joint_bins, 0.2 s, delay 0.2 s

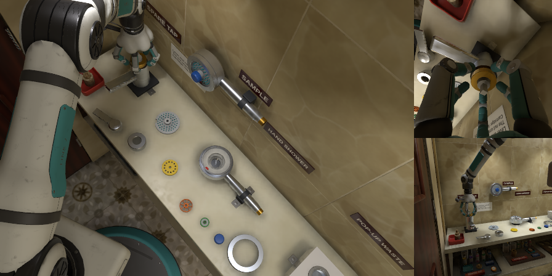R joints -16 65 68 0 47 63, 695 188 134, 0 0 -100, 69 -73 0, 58, tips 0 -37 146, 36 -11 147, 22 29 147, -21 30 147, -36 -12 147. Torso joints 855. Camera 140 -204 1073, 39 8 -92, 41 -91 10

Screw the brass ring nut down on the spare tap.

128 128 128 128 128 52 93 128 128 128 128 128 128 128 128 128 128 128 128 128 128 128 128
